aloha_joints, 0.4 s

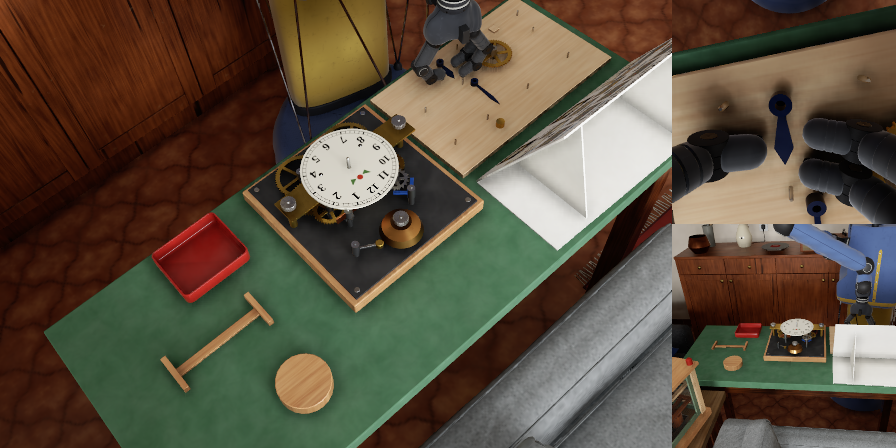R joints 118 14 -115 132 -60 9 113, 495 28 835, 0 0 -100, -4 100 0, 22, tips 0 -23 159, 15 22 160, -15 22 160. Torso joints 551. Camera 1396 -490 1929, -52 13 -84, 39 91 -10
[2.055, 0.246, -2.001, 2.311, -1.042, 0.155, 1.966, 0.15, 0.000, -0.023, 0.159, 0.015, 0.022, 0.160, -0.015, 0.022, 0.160, 0.551]

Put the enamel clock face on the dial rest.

[2.102, 0.282, -1.964, 2.319, -1.059, 0.220, 1.947, 0.15, 0.000, -0.023, 0.159, 0.015, 0.021, 0.160, -0.015, 0.021, 0.160, 0.551]
